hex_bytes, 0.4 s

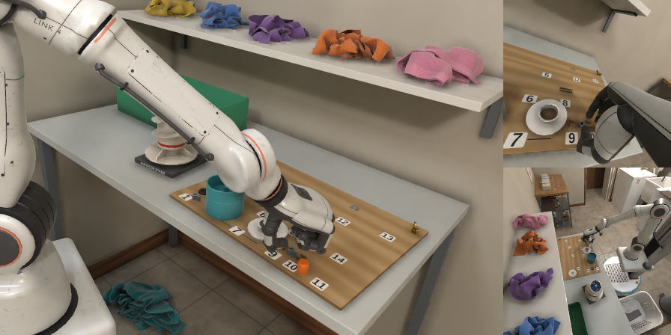R 128 537 728, -1 98 17, 94 -6 34, 8, tips 24 46 155, 25 88 157, 9 62 105, -14 57 94, -31 55 84. Base. Camera 572, 4 44 90, 100 -8 0

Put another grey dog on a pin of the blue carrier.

80B803809800800800F20800800800800800800800800800800800800800800800800800800
